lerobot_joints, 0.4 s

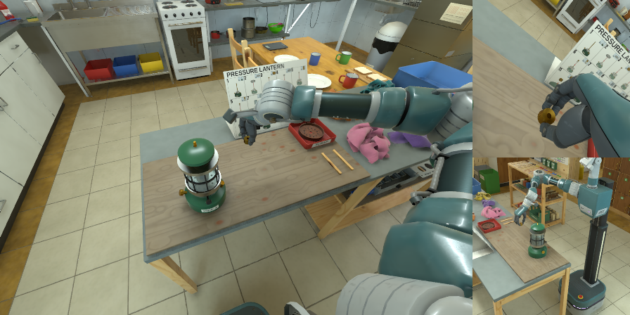R joints 107 65 -111 117 -119 61 -118, 545 -224 204, 1 -1 -100, 100 -1 1, 16, tips 14 30 124, 24 62 125, 6 60 125, -10 41 57, -22 41 51. Torso joints 701. Base. Head -20 48. Camera 127 -32 621, 63 -23 -74, -34 -94 0
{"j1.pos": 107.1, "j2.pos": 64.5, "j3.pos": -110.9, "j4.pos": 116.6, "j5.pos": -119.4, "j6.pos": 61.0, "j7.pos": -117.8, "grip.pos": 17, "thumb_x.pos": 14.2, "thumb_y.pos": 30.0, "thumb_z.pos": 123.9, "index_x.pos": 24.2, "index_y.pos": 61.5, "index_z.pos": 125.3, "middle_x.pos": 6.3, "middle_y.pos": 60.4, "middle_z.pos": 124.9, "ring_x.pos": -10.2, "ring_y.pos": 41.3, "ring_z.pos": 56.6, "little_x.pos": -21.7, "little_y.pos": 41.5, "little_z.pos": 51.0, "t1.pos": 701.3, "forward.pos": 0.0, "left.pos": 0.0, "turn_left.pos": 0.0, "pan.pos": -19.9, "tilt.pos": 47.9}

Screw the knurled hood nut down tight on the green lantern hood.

{"j1.pos": 115.2, "j2.pos": 56.1, "j3.pos": -104.7, "j4.pos": 120.2, "j5.pos": -106.1, "j6.pos": 66.6, "j7.pos": -122.3, "grip.pos": 1, "thumb_x.pos": 15.7, "thumb_y.pos": 42.7, "thumb_z.pos": 120.1, "index_x.pos": 22.8, "index_y.pos": 53.9, "index_z.pos": 122.8, "middle_x.pos": 6.1, "middle_y.pos": 55.6, "middle_z.pos": 123.0, "ring_x.pos": -10.0, "ring_y.pos": 43.1, "ring_z.pos": 55.8, "little_x.pos": -21.1, "little_y.pos": 40.8, "little_z.pos": 51.3, "t1.pos": 702.5, "forward.pos": 0.0, "left.pos": 0.0, "turn_left.pos": 0.0, "pan.pos": -19.9, "tilt.pos": 47.9}
